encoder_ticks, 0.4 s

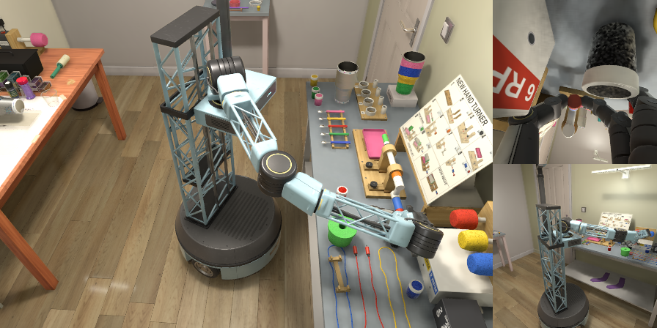R joints 46 98 87 52 137 -93 -25, 826 -109 60, -23 76 -61, -90 -40 -17, 20, tips 0 -24 175, 30 94 176, 0 20 177, -30 94 176. Torso joints 530. Base. Camera 744 -1063 1132, -35 62 -70, 88 47 -3
2577,3168,3036,2644,3602,986,1769,20,0,-24,175,30,94,176,0,20,177,-30,94,176,530,0,0,2048

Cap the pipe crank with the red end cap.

2580,3169,3036,2663,3603,995,1777,5,0,-3,166,30,94,176,0,-11,162,-30,94,176,530,0,0,2048
